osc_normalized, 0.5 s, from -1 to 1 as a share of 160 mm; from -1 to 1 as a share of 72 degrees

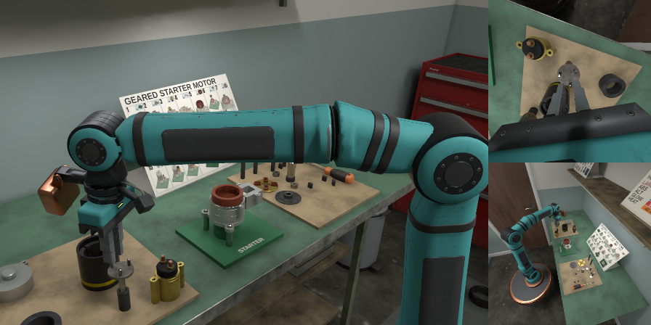R 581 340 141, 0 0 -100, -35 94 0, 17. Base. Camera 8 739 654, 52 -73 -44, -80 -59 4

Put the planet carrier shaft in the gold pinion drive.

[0.003, 0.002, -0.101, -0.001, 0.001, 0.018, 0.69, 0.000, 0.000, 0.000]
